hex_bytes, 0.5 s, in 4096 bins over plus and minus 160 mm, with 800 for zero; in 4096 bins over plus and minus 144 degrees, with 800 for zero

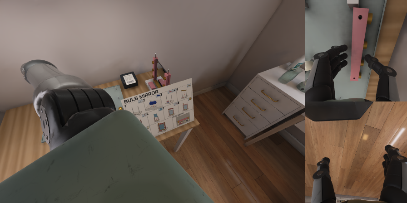R 265 1115 -312, 8 99 -9, 73 1 69, 126, tips 0 -79 143, 23 77 145, 0 78 144, -23 78 145. L -611 669 532, 2 100 -4, -31 5 95, 43, tips 0 31 145, 23 -30 147, 0 -30 147, -23 -30 147. Base. Head 49 53. Camera 1486, 0 80 60, 100 0 0

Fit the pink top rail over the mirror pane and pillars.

80080080080080080000080080080080080080080080080080080080081B7FD8EA800800800A85800800800800800800800800800800800800800800800800800
